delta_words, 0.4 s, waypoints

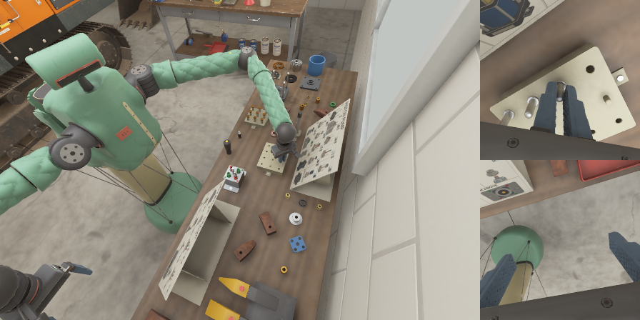R -500 624 19, 0 100 0, -42 0 -91, 110. L 138 924 612, 0 100 1, -92 1 -39, 9. Base. Camera 984, -7 83 56, 100 8 0

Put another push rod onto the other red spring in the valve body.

R right 0 tipaway 0 L left 1 up 13 tipaway 0 close 9 B500500500
